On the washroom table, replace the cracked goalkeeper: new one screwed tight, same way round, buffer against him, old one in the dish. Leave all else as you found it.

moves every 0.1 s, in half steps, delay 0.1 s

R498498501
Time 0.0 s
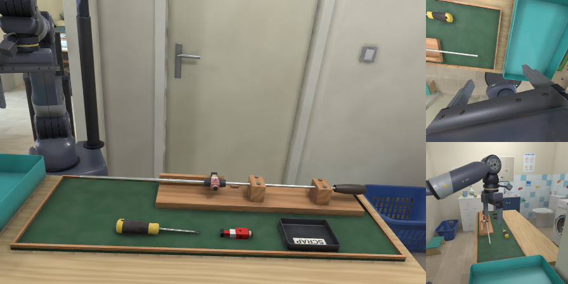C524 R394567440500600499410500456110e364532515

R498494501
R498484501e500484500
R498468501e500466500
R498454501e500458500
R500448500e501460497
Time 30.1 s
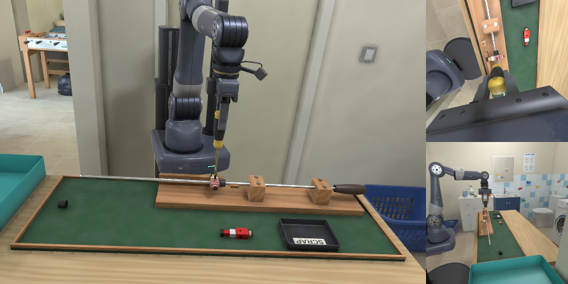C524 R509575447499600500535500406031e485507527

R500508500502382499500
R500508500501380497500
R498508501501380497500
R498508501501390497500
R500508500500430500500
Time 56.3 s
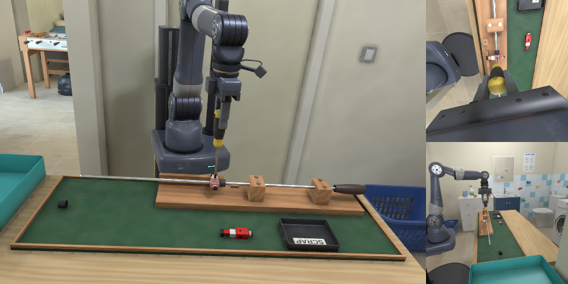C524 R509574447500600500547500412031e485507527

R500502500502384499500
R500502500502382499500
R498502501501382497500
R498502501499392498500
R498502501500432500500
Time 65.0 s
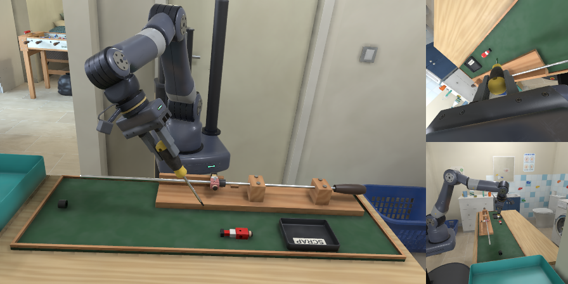C524 R478586417558581503430548554031e465522494

R475524474561576487500
R476526475563574489500
R479528480554560490500
R483536485543546492500
R484556491525528495500
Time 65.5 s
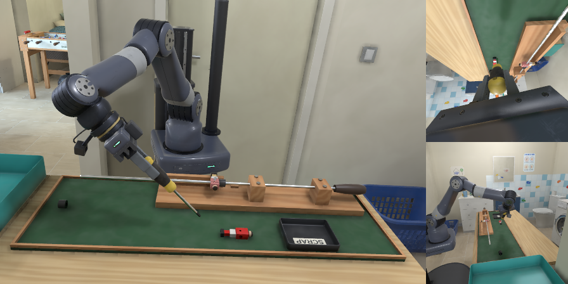C524 R472594411569572504486508599031e457532485

R485572496511512498500
R476580500
R464578500
R461578500499500503506
R467576501
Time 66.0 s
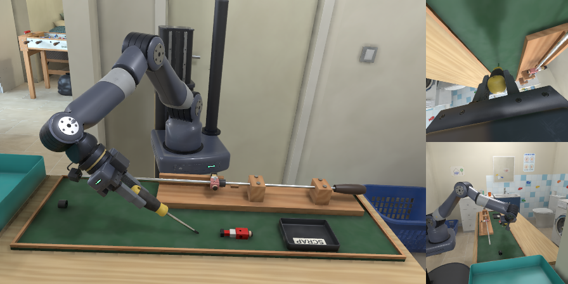C524 R465614409572570504495500600032e451541478

R475568502
R482556502
R490542500
R494530502
R498516501
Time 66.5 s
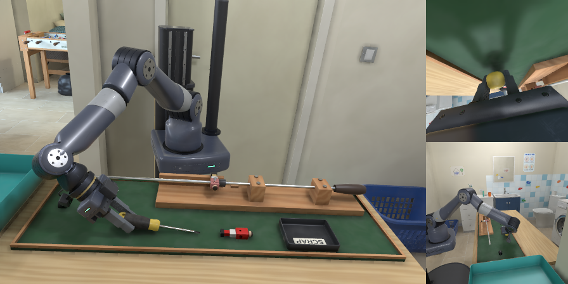C524 R459629409571570504495500600032e448548475

hold
hold
hold
R501500502501502502515
hold
hold
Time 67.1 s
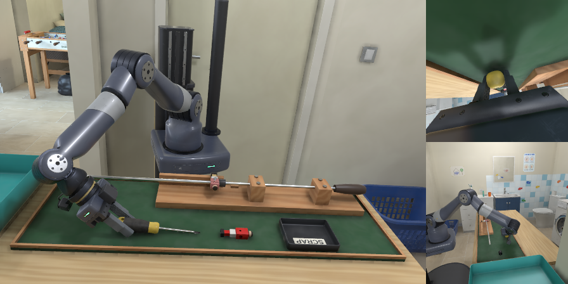C524 R459631409571570503496500600036e447549475

hold
R498486501
R498466501
R507448507495494503500
R521436517487486509500
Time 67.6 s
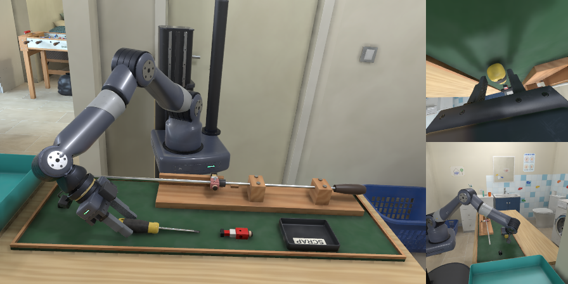C524 R459628409571571503496499600046e448547475

R542436534475472517500
R564446551462456526500
R579456563456442532500
R581460566458436534500
R582464568461432536500
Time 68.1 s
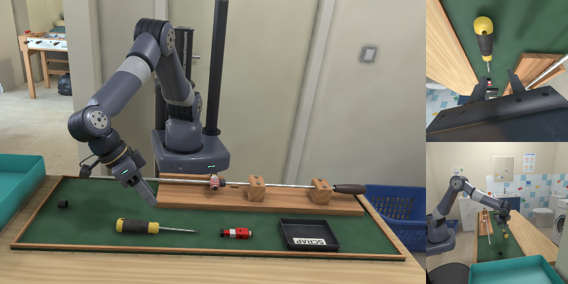C524 R475612421552586503456523587046e466522494

R583474569467430537500
R582484568473428535500
R585488568476424536500
R576490562484428533500
R570492557490436531500
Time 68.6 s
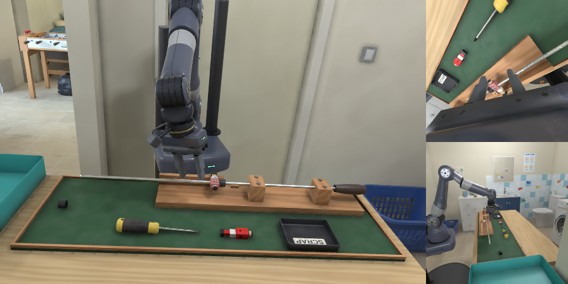C524 R498607439518598501406517531046e483510514

R555494545495450525500
R535494530498466516500
R517496515498482508500
R506498505499494503500
hold
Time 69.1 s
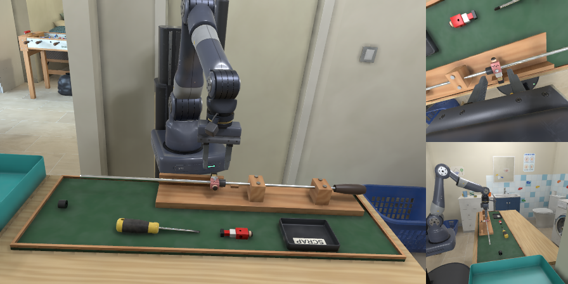C524 R509606447500600500400500497046e487509519

R498500501
hold
hold
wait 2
R498510501500500500476
R498524501
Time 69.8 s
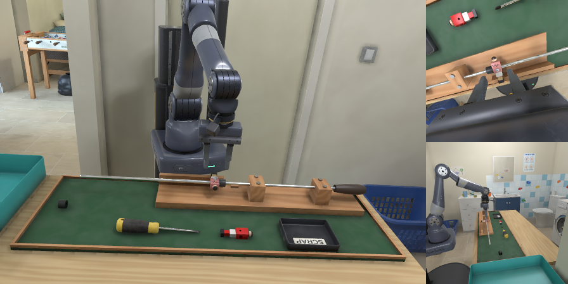C524 R509607447500600500400500496045e487509519

R498532501
R498534504
R498530504
R498520501
R500510500
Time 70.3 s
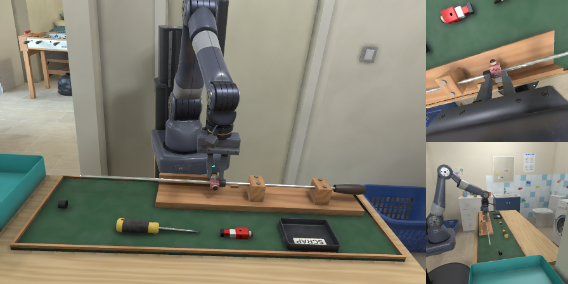C524 R509614448500600500400500496022e488510516

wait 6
R498498501500500500478
hold
hold
hold
hold
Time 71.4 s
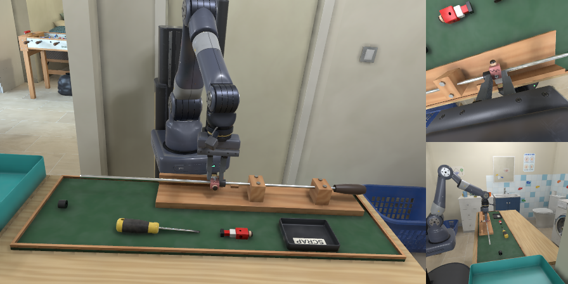C524 R509615448500600500400500496019e488510515

hold
hold
hold
R498498501
R498494501
R498490501
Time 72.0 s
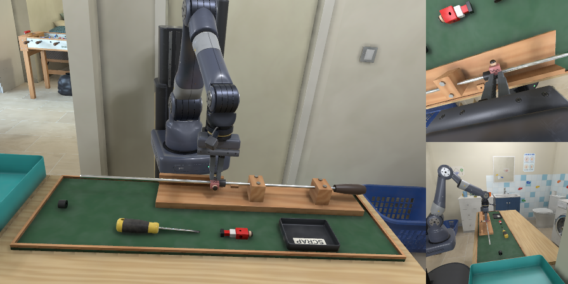C524 R509615448500600500400500496008e488510515

R499488498
R500490500
hold
R498498501
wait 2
R503492505
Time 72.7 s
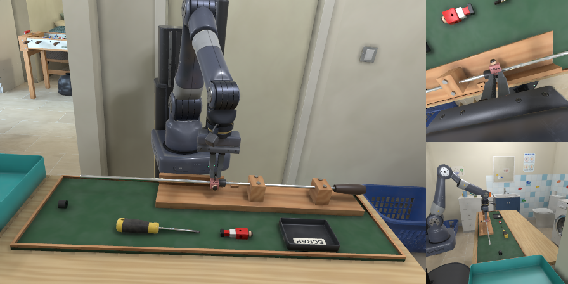C524 R509613448500600500400500496008e488510516

R512486511
R530490526
R545500542
R555506549
R554512548
